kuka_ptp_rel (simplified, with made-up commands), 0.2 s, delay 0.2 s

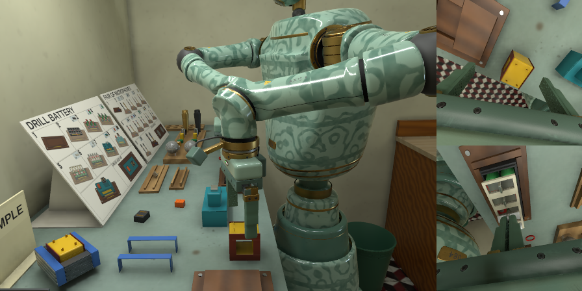R joints 96 -5 -107 105 131 -110 71, 285 15 894, -9 -33 -94, 96 -27 0, 3. L joints 90 83 -97 119 109 -93 65, 379 400 901, 0 0 -100, 0 -100 0, 110. Torso joints 310. Base. Camera 528 912 1198, -20 -94 -29, -97 22 -3

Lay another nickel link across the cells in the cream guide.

R: GRIP(0.3)
